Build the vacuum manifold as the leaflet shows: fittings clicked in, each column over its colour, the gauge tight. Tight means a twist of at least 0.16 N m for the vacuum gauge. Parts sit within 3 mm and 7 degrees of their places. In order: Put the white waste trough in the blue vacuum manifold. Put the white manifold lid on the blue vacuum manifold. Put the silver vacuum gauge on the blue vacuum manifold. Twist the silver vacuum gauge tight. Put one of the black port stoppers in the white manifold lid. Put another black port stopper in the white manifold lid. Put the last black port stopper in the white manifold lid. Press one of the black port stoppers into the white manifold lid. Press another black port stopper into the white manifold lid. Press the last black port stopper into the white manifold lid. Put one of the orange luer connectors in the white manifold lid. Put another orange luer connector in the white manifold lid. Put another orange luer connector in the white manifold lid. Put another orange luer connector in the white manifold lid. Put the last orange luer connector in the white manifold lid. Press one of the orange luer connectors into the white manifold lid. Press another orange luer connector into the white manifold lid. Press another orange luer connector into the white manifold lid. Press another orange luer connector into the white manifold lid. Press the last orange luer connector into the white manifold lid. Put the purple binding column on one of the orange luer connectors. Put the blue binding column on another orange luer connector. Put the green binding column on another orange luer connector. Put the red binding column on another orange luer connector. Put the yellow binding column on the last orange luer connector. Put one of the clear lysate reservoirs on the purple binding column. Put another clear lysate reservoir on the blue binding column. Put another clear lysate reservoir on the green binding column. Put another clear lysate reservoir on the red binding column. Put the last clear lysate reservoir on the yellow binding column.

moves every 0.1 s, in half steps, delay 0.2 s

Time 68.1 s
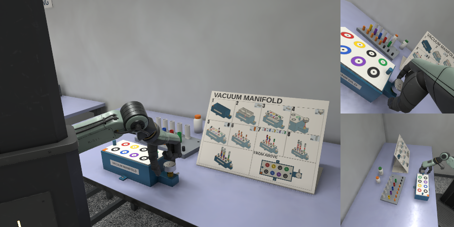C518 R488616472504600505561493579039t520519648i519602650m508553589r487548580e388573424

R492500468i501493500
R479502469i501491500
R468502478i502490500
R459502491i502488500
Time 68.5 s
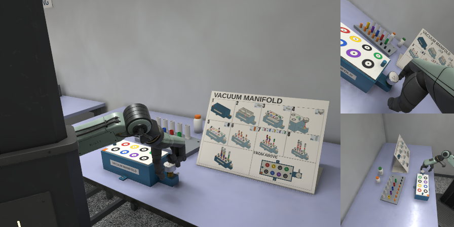C518 R491615465505600505561493579040t520518648i517602650m508553589r487548580e389573425

R454502508i502489499
R458504524
R473504532i501501500
R487502537i500504501
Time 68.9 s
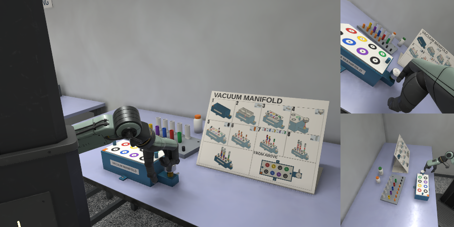C518 R483615462505600505562493578032t520519648i519587649m508553589r487548580e380572424

R503502538i500507501
R514502535i499509501
R526502530i499513501
R539502520i498515501
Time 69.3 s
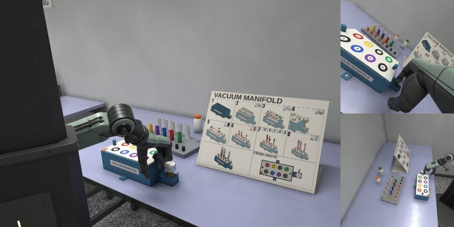C518 R480616470504600505561493579030t520519648i521583649m508553589r487548580e380572422

R545502504i497514501
R546500489i496509500
R535498475i496501500
R519498468i498497500
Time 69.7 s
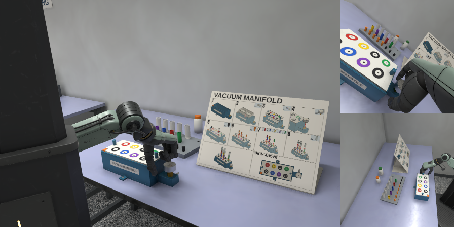C518 R487616473504600505560493579039t520519648i520601650m508553589r487548580e388573424

R509500479500494500500i499495500
R503500500500482500500i501493500
R502500516500472500500i501492500
R501502520500468500500i501491500
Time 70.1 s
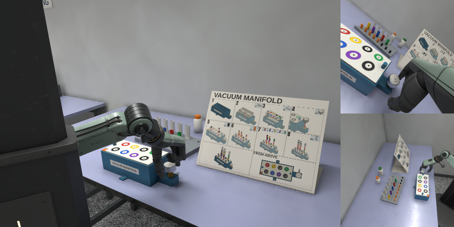C518 R491616468504600506558493581040t520518648i517602650m508553589r487548580e392573425

R498502517500468500500i502491500
R496500519500470500500i502491499
R499500518500470500500
R499500518499468501500i501494499
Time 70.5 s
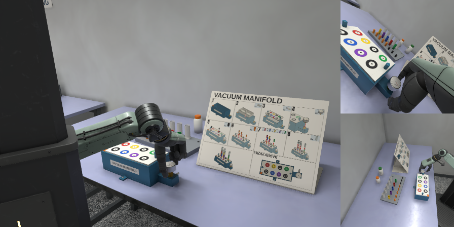C518 R492616472503600506538493592037t520519648i518596650m508553589r487548580e400573426

R500500514499476501500i501496500
R502500507500490500500i500500501
Ri500503501
Ri500504500
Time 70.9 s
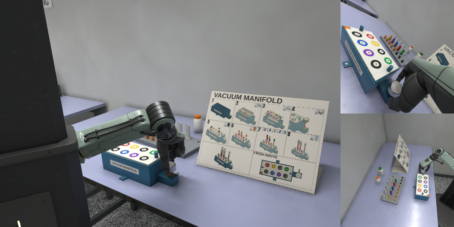C518 R492616475502600506520494598033t520519648i520589649m508553589r487548580e406573427

Ri500503500
R500500500t500503500i500495500
Rt500507500i500491500
Rt500510500i500489500
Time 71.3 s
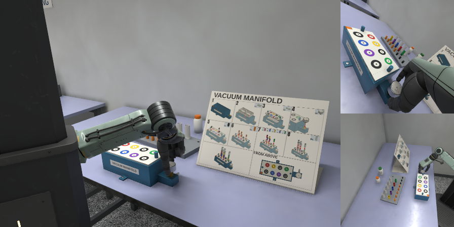C518 R492616475502600506519493598035t520519648i520593650m508553589r487548580e406573427

Rt500510500i500495500
Rt500501500
Rt501511498i502486497m500500498r500500498
Rt502524494i504473492m500499496r500500496
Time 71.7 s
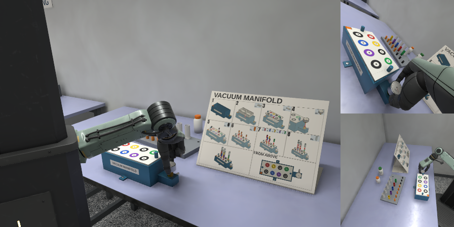C518 R492616475502600506520493598023t519526649i520585650m508553589r487548580e406573427

Rt503531491i505467489
R499500499500506500500m500500496r500500496
R499500499500520500500t503533490i506466488m500500496r500500497
R499500499500530500500m500500496r500500497
R499500499500534500500m500500496r500501497
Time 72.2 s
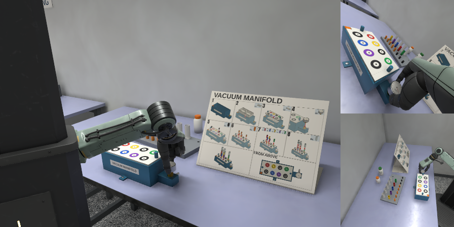C518 R491616475502600506523494597021t519528648i520583650m508552584r487548575e403573427

R499500499500534500500
R499500499501534499500t507533490m500500496r500501497
R500500497501534499500
R500500497500534500500t509533490m500501497r500501497
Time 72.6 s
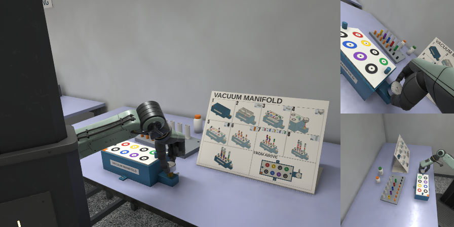C518 R491616475503600506547494588021t515528648i521583650m508552580r487549571e396573426

R499500499500536500500
R499500499499536499500t511533490m500502499r500502498
R500500497499534499500
R500500497500534500500
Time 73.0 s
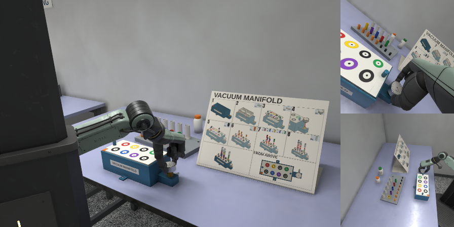C518 R491616475504600505568493573021t514528648i522583650m508553576r487550568e389573424

R499500499500530500500
R499500499500522500500t514533490i503468488
R497500497500512500500t516531490i503469489
Rt518530491i503471490
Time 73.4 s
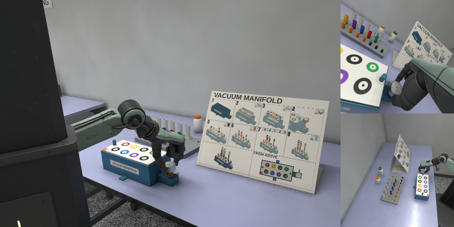C518 R491616475505600504582494557021t512528648i522582650m508554576r487552567e386573422

hold
Rt518529492i502471491
hold
Rt510515497i501485496
R497502500500504500500t499500500i502500500
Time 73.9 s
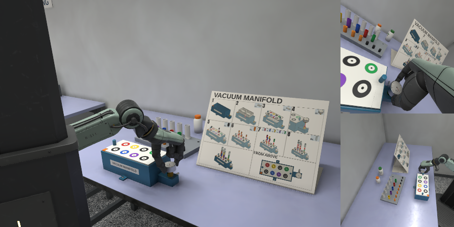C518 R492616475506600504583493555021t513528648i521583650m508554576r487552567e386573422

Rt498499500
R494500503i501500500
R497500503t500499500i501500500
R499498501t500499500
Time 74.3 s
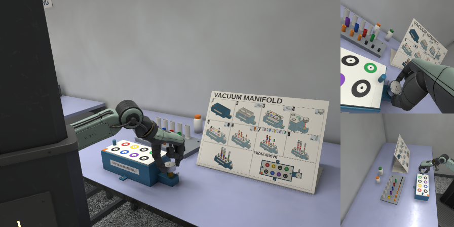C518 R492616475506600504584493554024t513527648i521585650m508554576r487552567e386573422

Rt501495500i501503500m500500501r500500501
Rt504492500i499508499m500499506r500498506
R500492500t505493500i498509499m500500507r500497508
R500484500i498505500m500500507r500497508
